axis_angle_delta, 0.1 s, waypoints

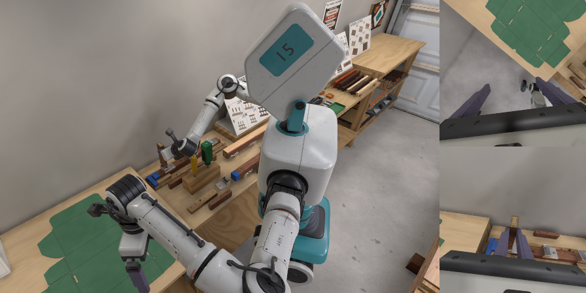R 633 -107 184, 72 -38 -57, -47 -88 0, 18. L 346 455 358, 0 0 -100, 33 -94 0, 128. Base. Camera 63 718 1020, 25 -72 -64, -95 -32 -1

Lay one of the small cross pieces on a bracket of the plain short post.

right position: 0.0 0.0 -1.0; rotation: 0.81 -0.38 -0.44 0.1; gripper: 0.0
left position: -0.1 0.0 0.0
base: 0.0 0.0 0.0
